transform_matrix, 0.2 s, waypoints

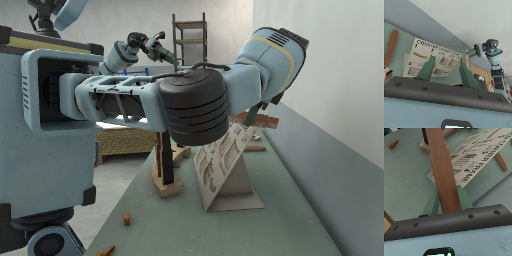R 411 -441 307, 8 51 -85, 87 37 31, 39. L 495 27 465, 32 -86 -41, -71 -50 50, 56. Base. Camera -141 -860 471, 61 74 -27, 77 -64 -2
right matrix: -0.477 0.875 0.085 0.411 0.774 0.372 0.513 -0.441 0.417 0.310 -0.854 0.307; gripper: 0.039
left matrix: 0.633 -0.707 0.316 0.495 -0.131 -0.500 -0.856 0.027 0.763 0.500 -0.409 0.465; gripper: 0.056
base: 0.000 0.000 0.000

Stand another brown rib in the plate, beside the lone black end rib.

right matrix: -0.355 0.921 0.158 0.426 0.817 0.224 0.531 -0.396 0.454 0.318 -0.832 0.329; gripper: 0.029
left matrix: 0.698 -0.621 0.357 0.511 0.011 -0.490 -0.872 0.014 0.716 0.612 -0.335 0.490
